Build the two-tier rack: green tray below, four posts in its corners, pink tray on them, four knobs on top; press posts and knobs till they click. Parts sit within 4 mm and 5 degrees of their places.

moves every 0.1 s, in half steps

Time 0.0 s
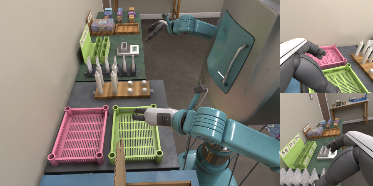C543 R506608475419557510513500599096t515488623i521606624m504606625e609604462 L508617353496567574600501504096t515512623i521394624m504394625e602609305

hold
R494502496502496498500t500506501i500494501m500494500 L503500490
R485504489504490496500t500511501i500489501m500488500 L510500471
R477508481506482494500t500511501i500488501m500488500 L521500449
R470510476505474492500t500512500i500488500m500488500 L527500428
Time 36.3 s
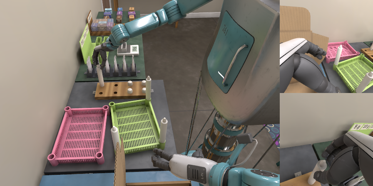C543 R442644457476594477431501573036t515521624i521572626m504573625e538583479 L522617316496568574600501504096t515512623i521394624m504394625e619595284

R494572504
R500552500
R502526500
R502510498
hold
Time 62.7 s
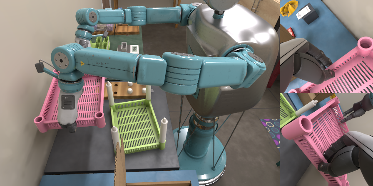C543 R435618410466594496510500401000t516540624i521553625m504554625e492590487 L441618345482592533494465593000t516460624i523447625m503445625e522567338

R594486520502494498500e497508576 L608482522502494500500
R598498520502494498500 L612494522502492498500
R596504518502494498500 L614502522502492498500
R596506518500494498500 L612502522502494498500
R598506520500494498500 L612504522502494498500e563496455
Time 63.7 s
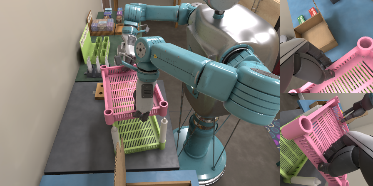C543 R482620419466594493519500402000t516540624i521553625m504554625e494596514 L495621355478593531485465593000t516460624i523447625m503445625e552563314

R508528502 L508526504i497514494m501508497
R502514500
hold
L500500500
hold
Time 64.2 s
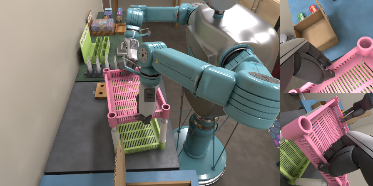C543 R483624420466594493519500402000t516540624i521553625m504554625e494598515 L496624356479593531485465592000t516460624i521447625m504445625e552564313

R502504498 L500502500
R502512500500500498500 L500508502502500498500
R502518500t501519492i499490496 L500514502
R502522500500500498500 L500518502
R502522498 L500520500
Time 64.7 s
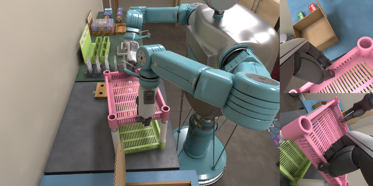C543 R484627420467594493519499402000t516540624i520553625m504554625e495600515 L496626356480593532484465592000t516460624i521447625m504445625e551565313

R500522498 L500520500
R500520498 L500520502
R500518500 L500516502
R500514500 L500510502
hold
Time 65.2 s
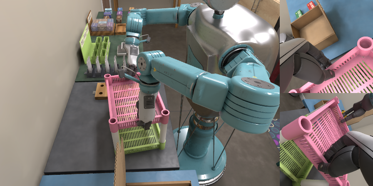C543 R484632420468594492519499402000t516540624i520553625m504554625e495603516 L496631356480593532484465592000t516460624i521447625m504445625e550567313

hold
Rt501514495i500492497m500495498 L498502502500500500500t502486495i499510496m501506497
Rt500505498i500497499m500498499 Lt501495499i500503499m500502499
Rt500499500i500501500m500501500 Lt500501500i500499500m500499500
Rt500499500i500502500m500502500 L500502500t500501500i500499500m500498500
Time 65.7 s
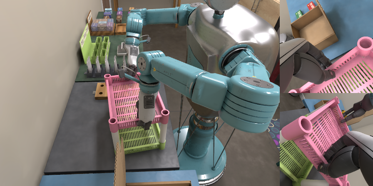C543 R484632420468594492519499402001t515538624i520554625m504554625e495603516 L496631356480593531484466593002t516462625i522445626m504445625e550567313

Rt500499500i500503500m500503500 Lt500502499i500498499m500497500
Rt500499500i500503500m500503500 Li500498500m500497500
Rt500495500i500506500m500507500 Lt500505500i500493500m500494500
Rt500489500i500511501m500511501 Lt500511500i500487500m500490500
Ri501510501m500510500 Lm500490500
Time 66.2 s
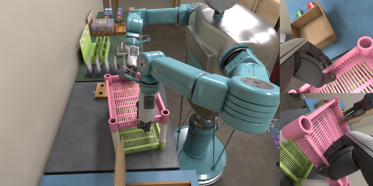C543 R484632420468594493519499402017t515531624i520563625m504564625e495603516 L496632356480593532484465592018t516469624i522436625m504436625e550567313

Rt500492500i501508501 Lt500508500i500493500
hold
hold
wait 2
R500498500 L500498500
R500488500 L500488500
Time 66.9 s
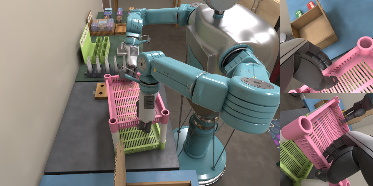C543 R484632420468594493519499402027t515525624i521568626m504568625e495603516 L496631356480593532484465592028t515474624i522432625m504431625e550567313

R500474500 L500476500
R500456500 L500456500
R502444500 L500444500
R500442500 L500450500
R500450500 L500468500e506482506
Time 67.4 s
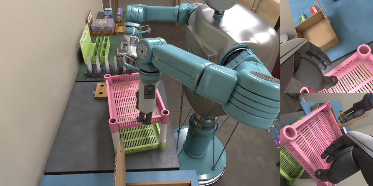C543 R484620420468594493519499402027t515525624i521568626m504568625e494597514 L496620356480593532484465592028t515474624i522432625m504431625e552564313

R500460500 L500486500
R500472500
R500486500 L500500500
hold
hold
R500500500
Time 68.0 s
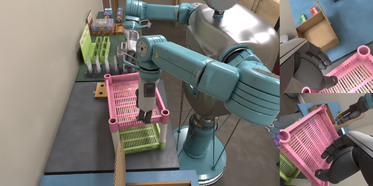C543 R484615420468594493519499402027t515525624i521568626m504568625e494593513 L496619356480593532484465592028t515474624i522432625m504431625e552562314

B494505503
B485513509
B474522516
B465529521
B458534525
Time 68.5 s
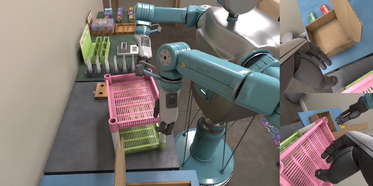C543 R498615405468594491524499403027t515525624i521568626m504568625e502593502 L514619342479593530479465591028t515474624i522432625m504431625e569562305

B454537527
B452538528
B454537527
B459533525
B466527520
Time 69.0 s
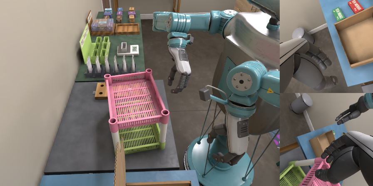C543 R530614380469594488534499406027t515525624i521568626m504568625e523593476 L551619319475593528470465589028t515474624i522432625m504431625e610562287

B475520515
B486512509
hold
hold
hold
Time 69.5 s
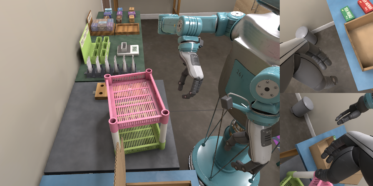C543 R536615375469594488536499407027t515525624i521568626m504568625e530593469 L559619314475593528468465588028t515474624i522432625m504431625e622562283

hold
hold
hold
hold
R499480504498506498500t500496500i500504499m500504500
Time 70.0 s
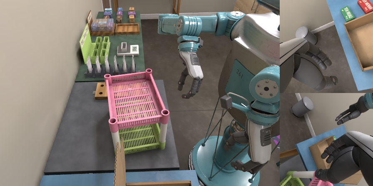C543 R536614375470594487536499407027t515525624i521568626m504568625e530593469 L559619315475593528468465588028t515474624i522432625m504431625e622562283

R498460512497514495500t500494500i500505499m500506500
R492454541495522493500i500505500
R485462568492530490500
R481480584492534488500
R483498588492536486500
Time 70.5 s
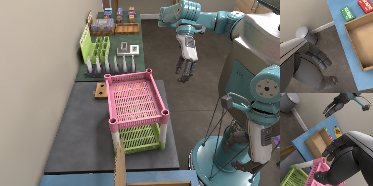C543 R533606390474596489512491401039t515520624i521574626m504574625e531591481 L559619315475593528469465588028t515474624i522432625m504431625e622562283

R483510584492538486500
R482514580491538486500
R479514575491536486500
R476516571492536486500
R471516566492538486500e541506569
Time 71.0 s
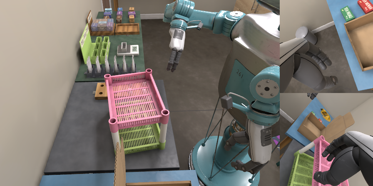C543 R529609408482598488481484403039t515520624i521574626m504574625e540595503 L559619315475593528469465588028t515474624i522432625m504431625e622562283

R467516563492538486500e544502566
R464516560492536486500
R458516557492536488500
R453518552492538488500
R450516549492538486500
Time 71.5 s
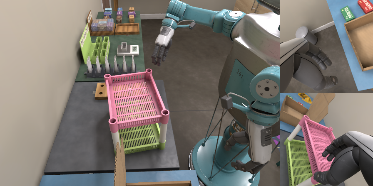C543 R519613423489598485448482417039t515520624i521574626m504574625e551596517 L559619315475593528468465588028t515474624i522432625m504431625e622562283

R446516545491536486500
R443516540490536488500
R440516537492538488500
R438516535492538488500
R437522532492538488500
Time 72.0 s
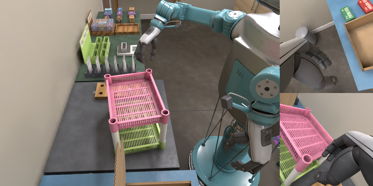C543 R503618434496598479420484443039t515520624i521574626m504574625e555597521 L559619314475593528468465588028t515474624i522432625m504431625e622562283

R437530528492538488500
R442540525492536486500
R446550524492536488500
R453564523492538488500
R457574520492538488500
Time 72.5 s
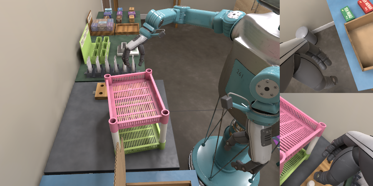C543 R490629440499596473405491470039t515520624i521574626m504574625e554601519 L559619314475593528468465588028t515474624i522432625m504431625e622562283

R464586517490538488500e497522493
R471596515492536488500
R479604512494530491500
R486610508495520493500
R491610504496512497500
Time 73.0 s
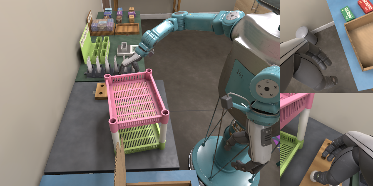C543 R482657443500594467400500499039t515520624i521574626m504574625e553609517 L559619315475593528468465588028t515474624i522432625m504431625e622562283

R495602503
R498582502
R500556500
R500530500
hold
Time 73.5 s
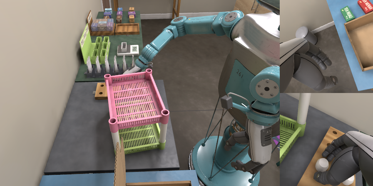C543 R482673443500594466400500501039t515520624i521574626m504574625e554617515 L559619314475593528468465588028t515474624i522432625m504431625e622562283

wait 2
Rt500506500i500494500m500496501
hold
Ri500494500m500495500
Rt500505500i500494500m500494500
Rt500504500i500494500m500494500
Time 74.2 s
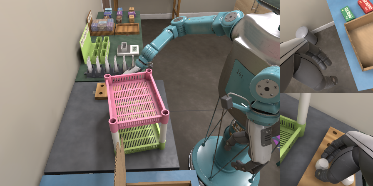C543 R482673443500594466400500501027t515526624i521567626m504568625e554617515 L559619314475593528468465588028t515474624i522432625m504431625e622562283

Rt500504500i500497500m500495500
Rt500499500i500500499m500494500
Rm500497500
Rt501508498i500493498m501498499
Rt502517496i500488498m501497498
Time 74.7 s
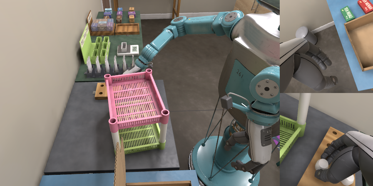C543 R482672443499594466400500501024t515525625i521566625m504564626e554617515 L559619314475593528468465588028t515474624i522432625m504431625e622562283

hold
Rt501514496m500496498
R500490500t501514496i499490497
R500470500e497482506
R500442500t502514496i499489496m500495498e495470507
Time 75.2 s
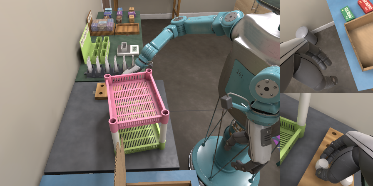C543 R482670443500594466400500500021t514527624i522564626m504564625e554615515 L559619315475593528468465588028t515474624i522432625m504431625e622562283

R500416500t502515496
R498398498
R499390496t503516496
R498388489i499489497
R498386481
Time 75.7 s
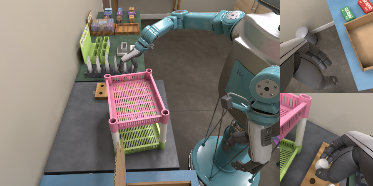C543 R482645442499594466400500501021t515527624i522564625m504564625e552607516 L559619315475593528468465588028t515474624i522432625m504431625e622562283

R496390469t503517495i498488496
R494394456e461466462
R493404442t502517495i499487496
R492416425500498500500t502518495
R493432411
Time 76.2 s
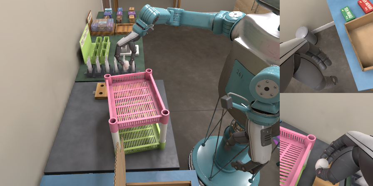C543 R481621432500594466400500500021t515528624i521564626m504564625e541599505 L559619315475593528468465588028t515474624i522432625m504431625e622562283

R491448400i499486496m500495498
R488466394
R489480388
R490492386e473480401
R488502386
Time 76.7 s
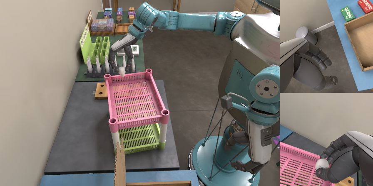C543 R478610402501594467400500499021t515528624i522564626m504564625e531594480 L559619314475593528468465588028t515474624i522432625m504431625e622562283

R487508387
R489510388
R490510386
R490512386
R489512390
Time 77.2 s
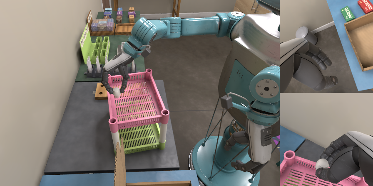C543 R475612375501594467400501499021t515528624i522564626m504564625e531591451 L559619315475593527468465588028t515474624i522432625m504431625e622562283

R490514396e533476386
R491514413e538470399
R492512437500500502500e538474422
R493510464e528486452
R495506485
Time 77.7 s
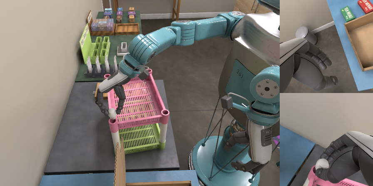C543 R474616353501594467400501499021t515528624i522564626m504564625e540585428 L559619314475593528468465588028t515474624i522432625m504431625e622562283

hold
hold
Rt503518495i499485495
R500500500500500502500
R498502500495500503500
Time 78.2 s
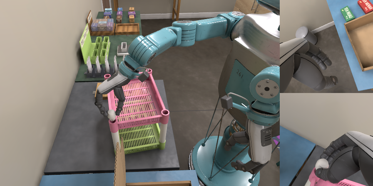C543 R473616352500594466400499499021t515528624i522564626m504563625e540585428 L559619314475593528468465588028t515474624i522432625m504431625e622562283

R500506502493500505500
R500512502e489504524
R500516500e496500511
R500516498e499500504
R502516500e497502506
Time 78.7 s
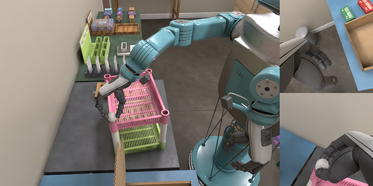C543 R473619352498593464400498499021t515527624i522564626m504563625e538586432 L559619314475593528468465588028t515474624i522432625m504431625e622562283

R500510500
hold
R500500500
hold
hold
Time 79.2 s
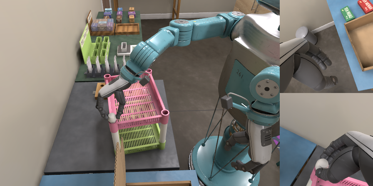C543 R473620352498593464400498499021t515527624i522564626m504563625e537587432 L559619315475593528468465588028t515474624i522432625m504431625e622562283

hold
R500510500
R500516500t503514496i498488496m501497499
R500514500t501505499i499496499m500499500
Rt500499500i500501500m500501500
Rt500499500i501501500
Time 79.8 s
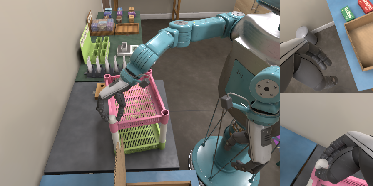C543 R473622352498593464400498499023t515526624i522565626m504564625e537588432 L559619315475593528468465588028t515474624i522432625m504431625e622562283

Rt500498500i501502500m500502500
Rt500498500i500502500m500503500
Rt500495500i500507500m500506500
Rt500494500i499507500m500507500
Rt500497500
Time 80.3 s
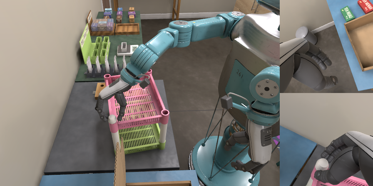C543 R473623352498593464400498499034t515522624i522571626m504570625e537588432 L559619314475593528468465588028t515474624i522432625m504431625e622562283

Ri499502499
R500498500
R500486498
R504472499
R513468496
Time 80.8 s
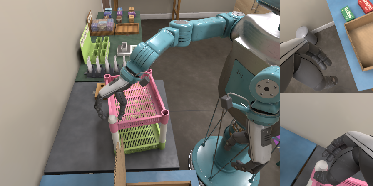C543 R473620352498593464400498499037t515521624i521573625m504573625e537586432 L559619314475593528468465588028t515474624i522432625m504431625e622562283

R522470494
R528482491
R528494491
R517508495
R507514497
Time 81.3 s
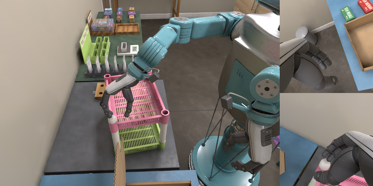C543 R479616350498593464400497499037t515521624i521573625m504573625e537585434 L559619314475593528468465588028t515474624i522432625m504431625e622562283

R502520498
R502524498
R500528498m500502501
R500532498m500502502
R500536498m500503503
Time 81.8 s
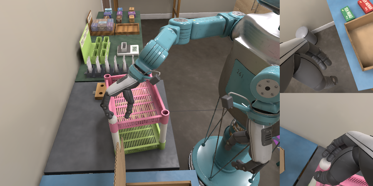C543 R479618351496593464400495499036t515521624i521573625m505570622e536586434 L559619315475593528469465588028t515474624i522432625m504431625e622562283

R503536496m499504505
R503536496m499505506
Rm499506506
Rm498508507
Rm498509507
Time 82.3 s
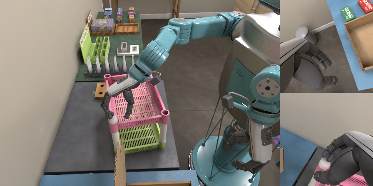C543 R479618351495593464400494500035t515521624i521573625m505569623e536586435 L560619315475593528469465588028t515474624i522432625m504431625e622562283

hold
R501524494t500499500m498511507
R501500494m498512507
R501490506m498513506e498486508
R501494525m499512504
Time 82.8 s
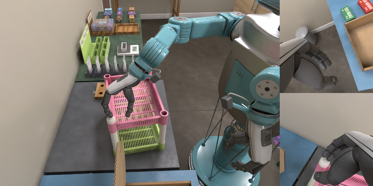C543 R480616352497593464400497499041t515520624i521573625m503580630e536585435 L559619314475593528468465588028t515474624i522432625m504431625e622562283

R500498553m500507501
R503496578m501495497
R505496597498502498500m501492495
R508496605500506498500m501492496e483498609
R509496610500510498500e491496606
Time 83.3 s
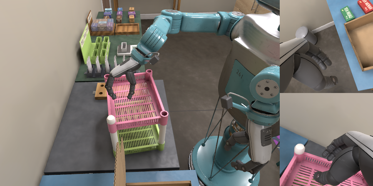C543 R480615371497593464400497501039t515520624i521573625m504575626e530585457 L559619315475593528469465588028t515474624i522432625m504431625e622562283

R513496611502512498500e498496602
R515498611503514496500e505498597
R517496609503516496500
R522494608502516498500
R526496607502516498500
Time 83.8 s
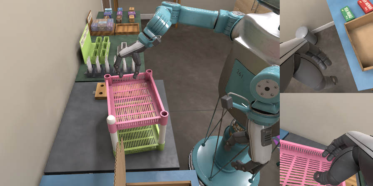C543 R485614399493594465401498514039t515520624i521573625m504574626e532585482 L559619315475593528469465588028t515474624i522432625m504431625e622562283

R530498606503518496500
R535496605503518496500
R539502601503518496500e537496581
R544514598503518496500
R542536590503516496500
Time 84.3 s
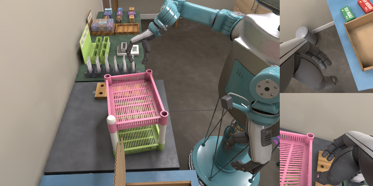C543 R495616429489594468405499531039t515520624i521573625m504574626e541586504 L559619314475593528468465588028t515474624i522432625m504431625e622562283

R536560576502516498500
R529582561502516498500
R524596545503516496500
R516604532503514496500
R512608523502512498500e509532508
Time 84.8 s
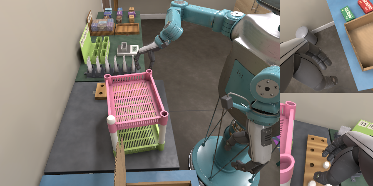C543 R501639442487595472410500544039t515520624i521573625m504574626e549594515 L559619314475593528468465588028t515474624i522432625m504431625e622562283

R507608516502510500500
R504608509502508500500
R503608505
R502602502
R502584502
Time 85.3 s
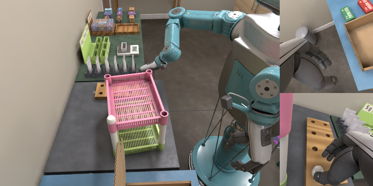C543 R502666444485595473412500548039t515520624i521573625m504574626e549605514 L559619315475593528468465588028t515474624i522432625m504431625e622562283

R500562500e498520491
R500538500e497508493
hold
R500504500
hold
R500500500
Rt500502500i500498500m500497500
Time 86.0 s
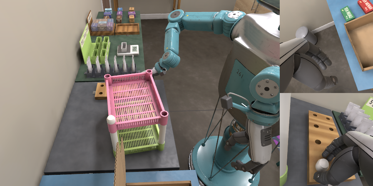C543 R502673444485595473412500548039t515520624i521573625m504574626e549607513 L559619314475593528468465588028t515474624i522432625m504431625e622562283

Rt500504500i500496500m500494500
Rt500504500
Rt500504500i500496500m500494500
Rt500504500i500496500m500494500
Rt500504500i500496500m500494500
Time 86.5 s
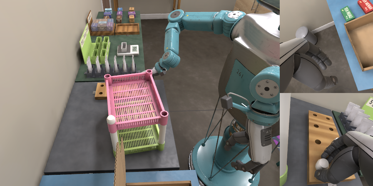C543 R502673444485595473412500548026t515525624i521567625m504565626e549607513 L559619314475593528468465588028t515474624i522432625m504431625e622562283

Rt500504500i500496500m500494500
Rt500499500i500496501m500499500
Ri500496500
Rt500508498i500498499m500497498
Rt501516496i500494497m500494497
